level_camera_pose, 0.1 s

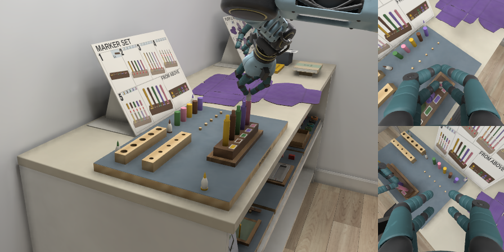R 188 209 1201, -51 84 -18, -32 0 95, 27, tips 19 -22 131, 19 22 131, -19 22 131, -19 -22 131. L 176 283 1028, -15 78 61, 97 0 23, 0, tips 19 7 130, 19 -7 131, -19 -10 131, -19 10 131. Base. Camera 456, 1 37 93, 100 -3 0
R547552550449584482468500595027t500500500i500500500m500500500r500500500 L544571507485578561597500523000t500500500i500500500m500500500r500500500 B500500500

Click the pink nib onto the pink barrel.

R547552550449584483468500595027 L544573507485578561597500523000t500498500i500503499m500506498r500495498
